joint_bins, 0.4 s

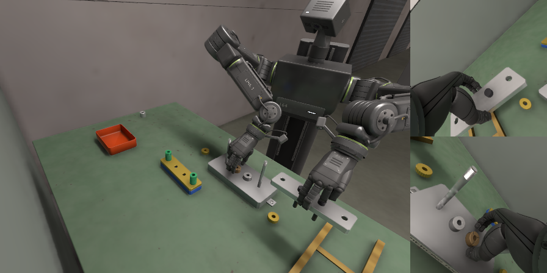R joints 121 18 -130 112 72 -71 110, 513 -96 898, -5 -14 -99, 95 -31 0, 43, tips 12 11 104, 20 67 105, 6 67 105, -8 33 56, -18 33 50. L joints 112 32 -108 81 89 -55 35, 645 121 1010, 0 0 -100, -95 30 0, 43, tips 12 -11 105, 20 -67 106, 6 -67 105, -8 -36 47, -18 -35 42. Torso joints 640. Camera 1062 68 1368, -74 -40 -54, -51 86 7

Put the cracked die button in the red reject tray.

127 128 128 128 127 128 129 136 128 128 128 128 128 128 128 128 128 128 128 128 128 128 128 128 128 128 128 128 128 128 89 128 128 128 128 128 128 128 128 128 128 128 128 128 128 128 128
